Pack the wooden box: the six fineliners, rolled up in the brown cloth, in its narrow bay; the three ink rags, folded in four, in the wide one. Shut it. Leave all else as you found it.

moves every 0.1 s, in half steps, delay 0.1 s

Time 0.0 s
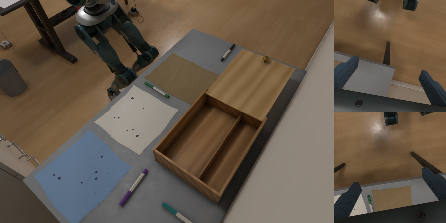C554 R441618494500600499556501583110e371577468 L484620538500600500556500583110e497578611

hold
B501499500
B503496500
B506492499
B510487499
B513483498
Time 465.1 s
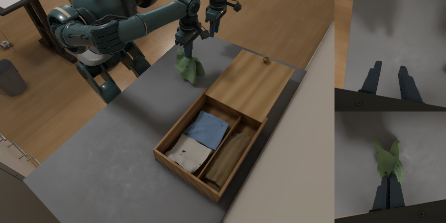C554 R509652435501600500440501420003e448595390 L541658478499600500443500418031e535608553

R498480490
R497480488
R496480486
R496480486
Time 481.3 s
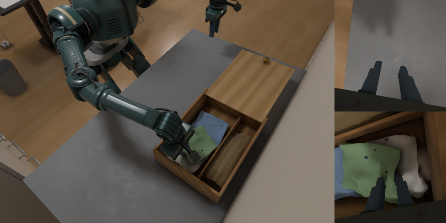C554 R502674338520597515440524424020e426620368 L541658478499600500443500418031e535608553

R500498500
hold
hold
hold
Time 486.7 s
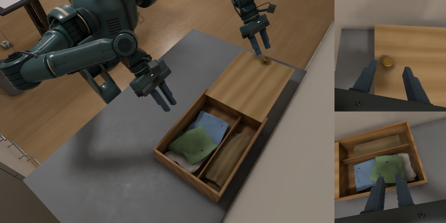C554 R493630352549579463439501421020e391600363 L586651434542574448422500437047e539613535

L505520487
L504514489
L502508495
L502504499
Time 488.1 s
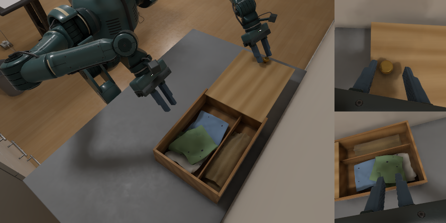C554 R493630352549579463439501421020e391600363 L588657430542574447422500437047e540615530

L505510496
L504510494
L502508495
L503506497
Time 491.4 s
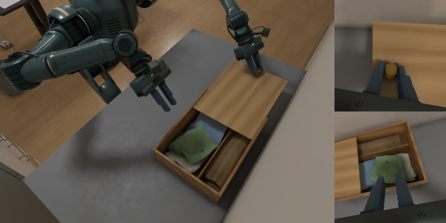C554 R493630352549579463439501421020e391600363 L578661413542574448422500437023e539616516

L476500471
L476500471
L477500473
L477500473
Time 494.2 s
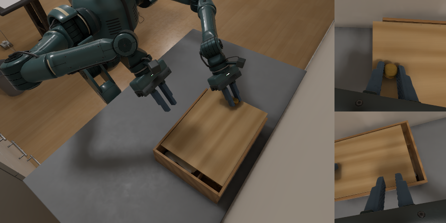C554 R493630352549579463439501421020e391600363 L549661376541575448422500438023e523617480

L497498499
hold
L497498497
L497498497
L497498497
L497498497
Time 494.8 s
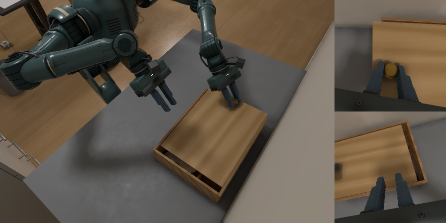C554 R493630352549579463439501421020e391600363 L549661376541575448422500438023e523617479

L496498495
L496498495
L496498495
L496498495
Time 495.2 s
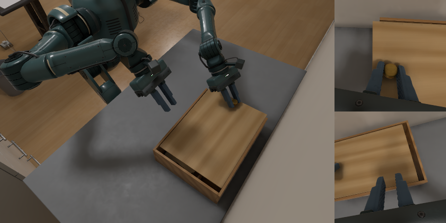C554 R493630352549579463439501421020e391600363 L548661375541575448422500438023e522617479

L496498495
L497498497
L497498497
L497498497
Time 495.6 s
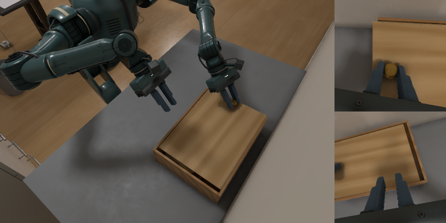C554 R493630352549579463439501421020e391600363 L547661374541575448422500438023e521617478

L496498495
L496498495
L496498495
L497498497
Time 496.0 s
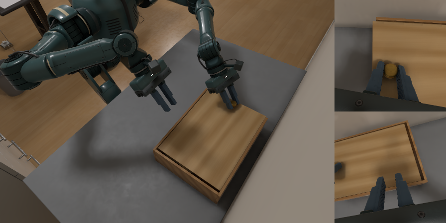C554 R493630352549579463439501421020e391600363 L547661373541575448422500438023e521617477

L497498497
L496498495
L496498495
L496498495
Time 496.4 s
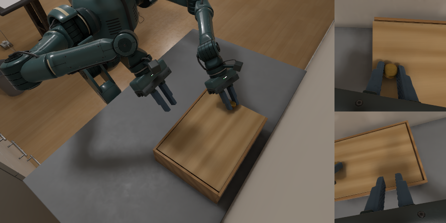C554 R493630352549579463439501421020e391600363 L546661372541575448422500438023e520617476

L497498497
L497498497
L496498495
L496498495
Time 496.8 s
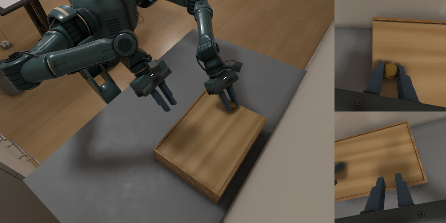C554 R493630352549579463439501421020e391600363 L546661372541575448422500438023e519617475

L500500500500500500500
L500498500
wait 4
L498498501499500498527
hold
hold
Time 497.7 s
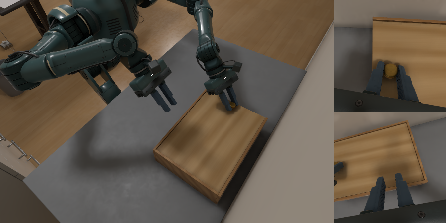C554 R493630352549579463439501421020e391600363 L545661372542574448422500438027e519617475

hold
hold
hold
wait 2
R496498502500500500530 L498490505
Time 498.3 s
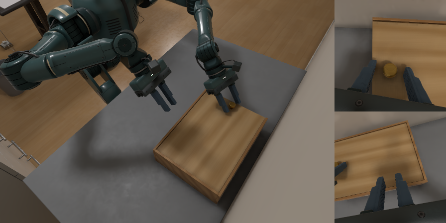C554 R493630352549579463439501421020e391600363 L545660372542574448422500438050e519617475

R493498503 L492476512
R488496503 L487462519
R486494504 L483456521501500502500
R486494504 L482454528
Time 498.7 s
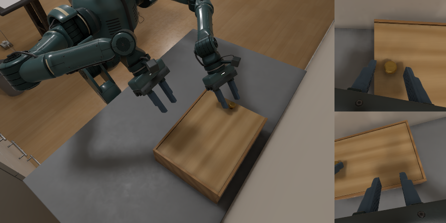C554 R491630352549579463439501421039e390600363 L544656374542574448422500438050e521614478

R485494505 L480458533501498502500
R485494505 L480464539
R485494505 L480470544501498502500
R485494505 L481470546501496502500
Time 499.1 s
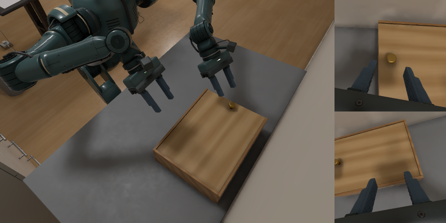C554 R488628353549579463439501421050e387600363 L539647381542575448422500437050e525609484

R486496504 L479472546503496501500
R486496504 L477472547503496501500
R485494505 L480474548
R484494503 L480474548501496502500
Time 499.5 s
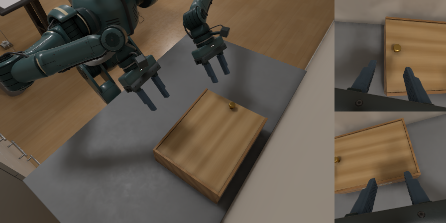C554 R485627354549579463439501421050e384601363 L535641392542576450424500435050e529604492

R485494505 L480474548
R485494505 L477472547503496501500
R485494505 L479474546
R486496504 L481478541501496502500
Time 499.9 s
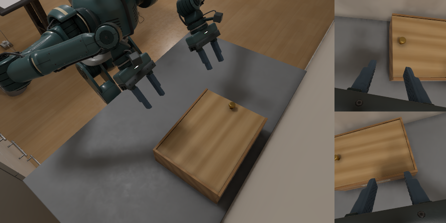C554 R481626355549579463439501421050e381601363 L530635402543576452426500433050e531600499

R490498502 L486482537
R492498501 L488484527
R494498501 L493488518502498499500
L495494509
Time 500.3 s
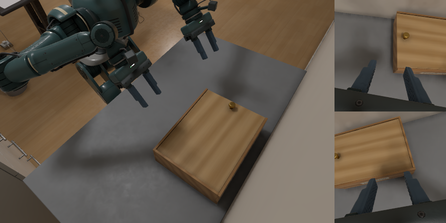C554 R479625355549579463439501421050e379602364 L527630410544576452427499432050e533597505

hold
hold
hold
hold
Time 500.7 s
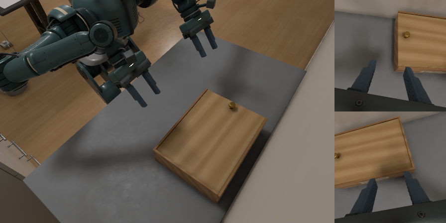C554 R478625355549579463439501421050e379602364 L526630411544577453428500431050e533597505

hold
hold
hold
hold
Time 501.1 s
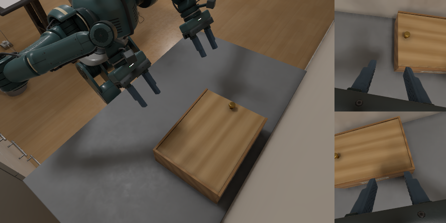C554 R479625355549579463439501421050e379602364 L526630411544577453428500431050e532597505

hold
hold
hold
hold
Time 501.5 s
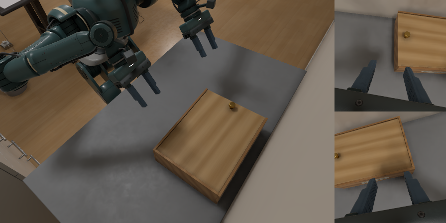C554 R479625355549579463439501421050e379602364 L526630411544577453428500431050e532597505

done
